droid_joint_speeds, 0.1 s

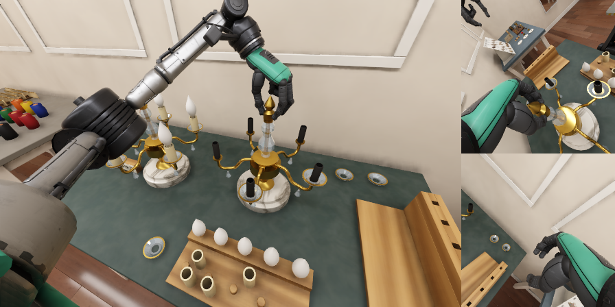R joints 138 61 -94 84 98 -86 13, 541 -329 466, 1 0 -100, 98 20 1, 41, tips 15 19 124, 23 75 125, 6 75 125, -10 40 66, -22 39 60. L joints 93 30 -56 65 106 -99 -58, 563 119 302, -1 0 -100, 16 99 0, 19, tips 15 -30 124, 24 -65 125, 6 -63 125, -10 -40 59, -21 -40 54. Torso joints 220. Base. Head 23 32. Camera 150 35 520, 69 33 -64, 38 -92 -6

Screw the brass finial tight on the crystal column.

[0.01, 0.00, 0.00, 0.02, 0.00, -0.01, 0.01, 0.57, 0.000, 0.000, 0.000, 0.000, 0.000, 0.000, 0.000, 0.000, 0.000, 0.000, 0.000, 0.000, 0.000, 0.000, 0.000, 0.06, -0.16, -0.01, -0.25, 0.01, -0.25, -0.38, 0.95, 0.000, 0.000, 0.000, 0.000, 0.000, 0.000, 0.000, 0.000, 0.000, 0.000, 0.000, 0.000, 0.000, 0.000, 0.000, 0.000, 0.000, 0.000, 0.00, 0.00, 0.00]
